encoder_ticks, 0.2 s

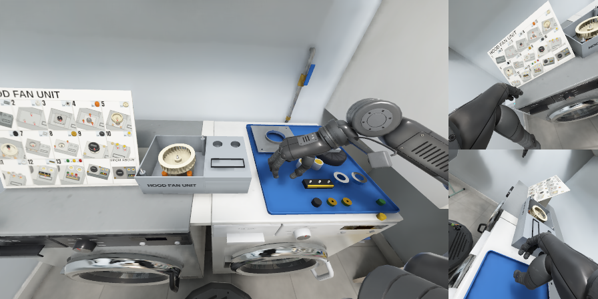R joints 137 96 -110 128 115 -72 -26, 331 -301 113, 2 1 -100, 49 87 2, 32, tips 15 24 124, 24 71 126, 6 70 126, -10 40 66, -22 39 59. L joints 124 100 -75 124 97 -92 20, 330 421 205, 0 0 -100, -100 9 0, 96, tips 15 12 123, 21 -106 124, 4 -106 125, -13 -107 122, -28 -104 102. Torso joints 203. Base. Head -20 35. Camera 140 -30 445, 69 -28 -67, -34 -94 5
3609,3136,795,3509,3359,1225,1753,32,15,24,124,24,71,126,6,70,126,-10,40,66,-22,39,59,3458,3187,1200,3453,3154,1003,2273,96,15,12,123,21,-106,124,4,-106,125,-13,-107,122,-28,-104,102,203,0,0,2048,1820,2446

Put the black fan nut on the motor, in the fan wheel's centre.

3649,3211,755,3462,3410,1102,1554,31,15,23,125,24,71,126,6,70,126,-10,40,66,-22,39,59,3458,3187,1200,3454,3154,1003,2273,96,15,12,123,21,-106,124,4,-106,125,-13,-107,122,-28,-104,102,203,0,0,2048,1820,2446
